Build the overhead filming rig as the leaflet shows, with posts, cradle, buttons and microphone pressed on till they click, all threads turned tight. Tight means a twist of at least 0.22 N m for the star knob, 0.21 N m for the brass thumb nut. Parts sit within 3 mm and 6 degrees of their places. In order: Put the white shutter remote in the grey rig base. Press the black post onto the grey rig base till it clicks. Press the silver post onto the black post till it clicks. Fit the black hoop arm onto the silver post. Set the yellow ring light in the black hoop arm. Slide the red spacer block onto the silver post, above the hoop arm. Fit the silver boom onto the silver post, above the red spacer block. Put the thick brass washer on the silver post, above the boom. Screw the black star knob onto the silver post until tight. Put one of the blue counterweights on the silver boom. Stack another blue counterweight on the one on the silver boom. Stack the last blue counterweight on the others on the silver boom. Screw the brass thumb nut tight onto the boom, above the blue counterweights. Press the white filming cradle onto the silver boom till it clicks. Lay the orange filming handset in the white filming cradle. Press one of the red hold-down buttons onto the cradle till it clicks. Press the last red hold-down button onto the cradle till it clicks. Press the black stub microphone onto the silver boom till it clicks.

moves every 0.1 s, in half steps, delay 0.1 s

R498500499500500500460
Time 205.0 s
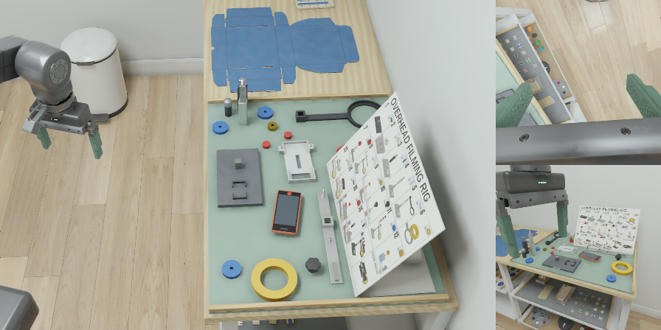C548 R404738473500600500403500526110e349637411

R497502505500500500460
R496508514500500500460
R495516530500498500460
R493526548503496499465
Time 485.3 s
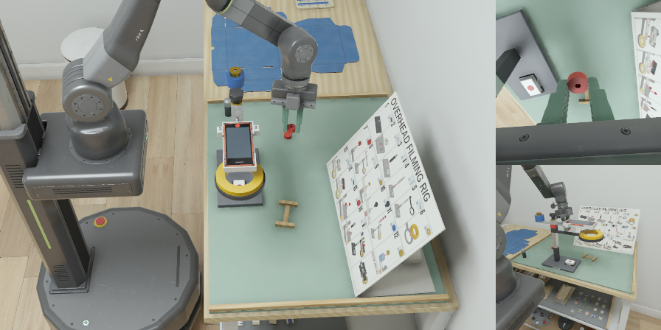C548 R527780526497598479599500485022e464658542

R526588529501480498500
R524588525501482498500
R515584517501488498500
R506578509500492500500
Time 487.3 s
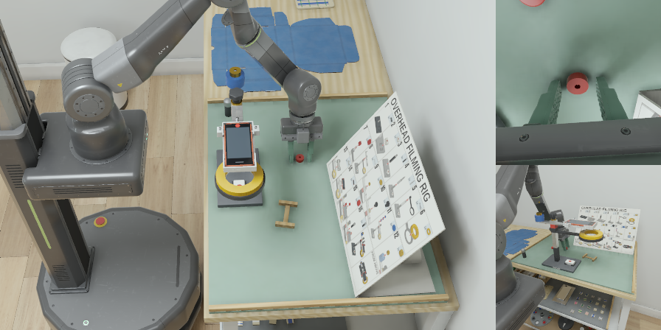C548 R535817534501597477600500504040e486682551

R498492499472500499500
R498492499465500499500
R498494499465500499500
R498496499466500497500
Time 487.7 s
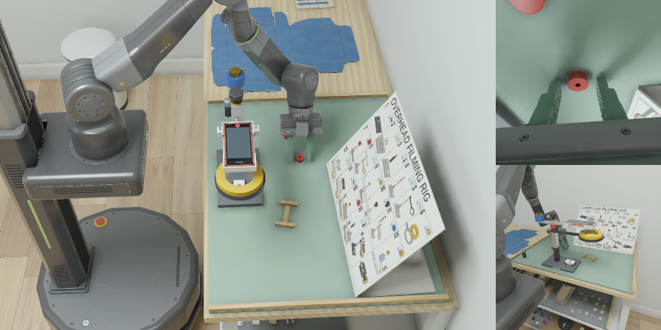C548 R535816534501590456600501504040e486685557

R498496499466500497500
R500498500465500499500
R500500500463500498500
R499500502468500498500
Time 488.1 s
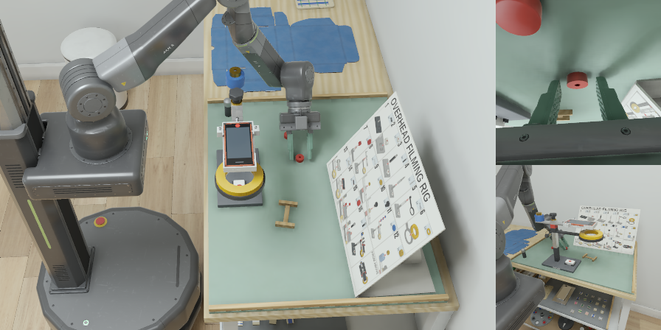C548 R535816534502575434600500503040e487692565

R497500501477500499500
R498500499487500498500
R499500497494500498500
hold
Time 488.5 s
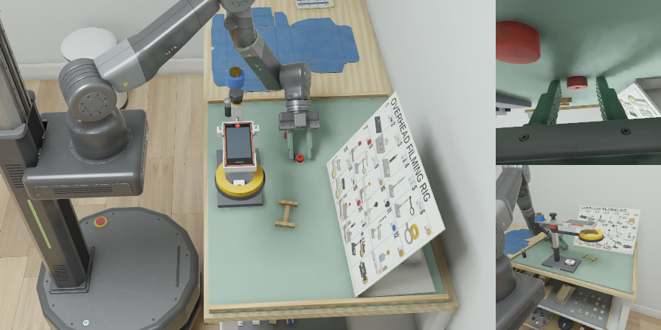C548 R535816534503564423600499503040e489699571

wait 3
R497500498
hold
R498500496
hold
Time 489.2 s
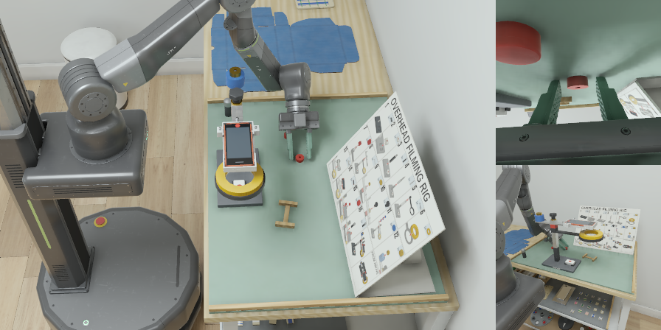C548 R535816534503564423600500503040e489699571

hold
hold
R498500499500500500460
hold
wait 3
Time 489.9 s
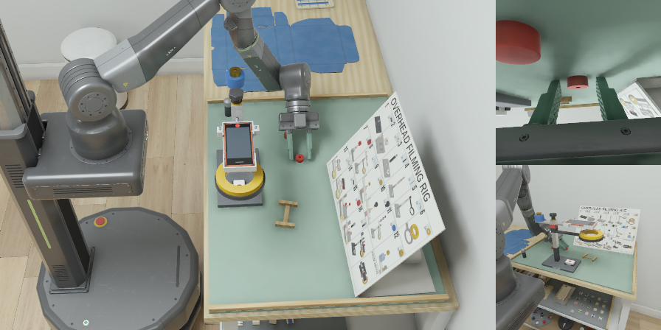C548 R535816534503564423600500503039e489699571

hold
hold
hold
R500496500509500501500
R500494500519500500500
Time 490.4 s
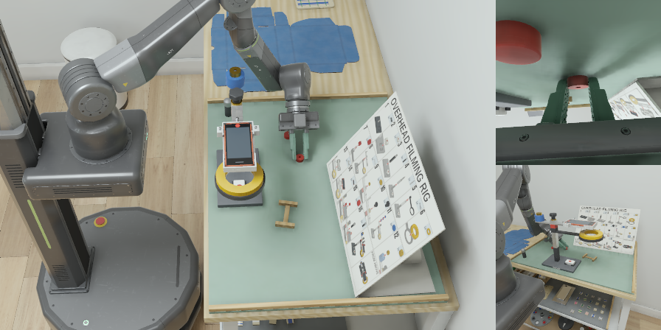C548 R534816534503564423600500503022e489699571

R499492497526500500500
R498492496533500500500
R498494496538500501500
R498494499539500502500
